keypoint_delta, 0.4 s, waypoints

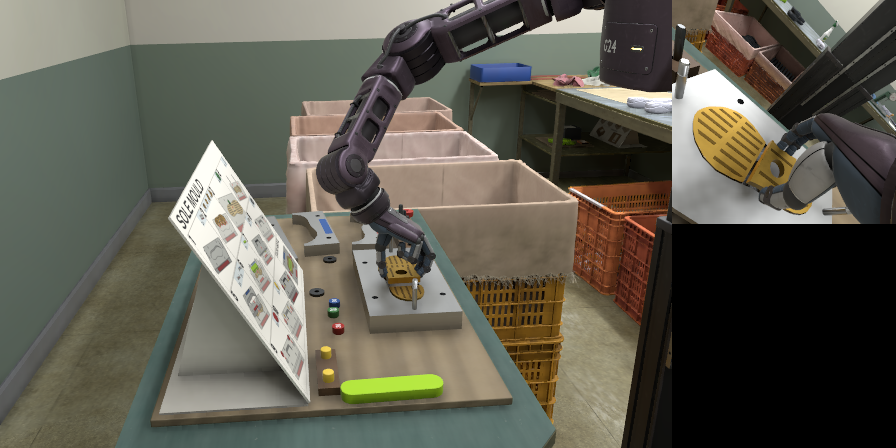R 101 420 944, 0 100 0, 100 0 6, 45, tips 13 10 105, 20 66 105, 6 68 105, -9 35 47, -18 35 43. Base. Camera 483, -1 34 94, 100 2 0

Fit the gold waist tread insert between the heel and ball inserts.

R501503499515499503486499501t502528494i499486497m499486496r500500500l500500500
